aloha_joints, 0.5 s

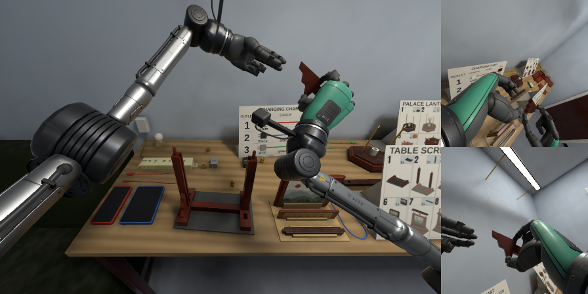R joints 45 42 -46 130 -56 -90 102, 525 -226 1229, 97 -24 -5, -10 -56 82, 25, tips 14 18 124, 15 73 125, 6 45 62, -10 43 56, -22 42 51. L joints 94 -2 -38 42 94 -72 41, 592 -148 1273, -49 -80 -35, -87 45 19, 33, tips 15 -23 124, 24 -71 125, 6 -71 126, -10 -40 66, -22 -40 59. Torso joints 266. Base. Head 0 30. Camera 136 0 1335, 81 0 -59, 0 -100 0
[1.643, -0.037, -0.666, 0.729, 1.644, -1.257, 0.723, 0.34, 0.015, -0.023, 0.124, 0.024, -0.071, 0.125, 0.006, -0.071, 0.126, -0.010, -0.040, 0.066, -0.022, -0.040, 0.059, 0.781, 0.738, -0.796, 2.264, -0.982, -1.569, 1.778, 0.26, 0.014, 0.018, 0.124, 0.015, 0.073, 0.125, 0.006, 0.045, 0.062, -0.010, 0.043, 0.056, -0.022, 0.042, 0.051, 0.266, 0.000, 0.000, 0.000, 0.000, 0.524]

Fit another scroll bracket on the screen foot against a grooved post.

[1.643, -0.037, -0.666, 0.729, 1.644, -1.257, 0.723, 0.35, 0.015, -0.022, 0.124, 0.024, -0.071, 0.125, 0.006, -0.071, 0.125, -0.010, -0.040, 0.066, -0.022, -0.040, 0.059, 0.826, 0.682, -0.825, 2.229, -1.002, -1.558, 1.757, 0.10, 0.016, 0.035, 0.121, 0.017, 0.057, 0.122, 0.006, 0.045, 0.062, -0.011, 0.043, 0.056, -0.022, 0.042, 0.051, 0.266, 0.000, 0.000, 0.000, -0.001, 0.524]
